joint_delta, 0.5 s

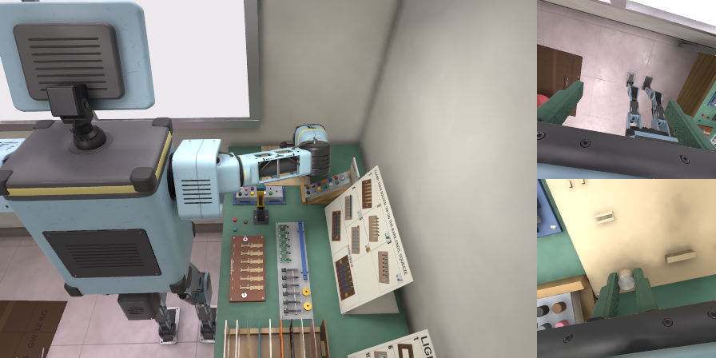R joints 72 74 -94 77 -91 59 94, 386 -577 36, 1 0 -100, 100 -1 1, 20. L joints -17 145 38 97 137 -83 36, 418 261 475, 0 0 -100, 0 -100 0, 110. Torso joints 512. Base. Camera -574 -401 1146, 63 -2 -77, -3 -100 0

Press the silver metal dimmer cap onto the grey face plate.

R510624511776413536671480 L499500500499500500500500 B500500500
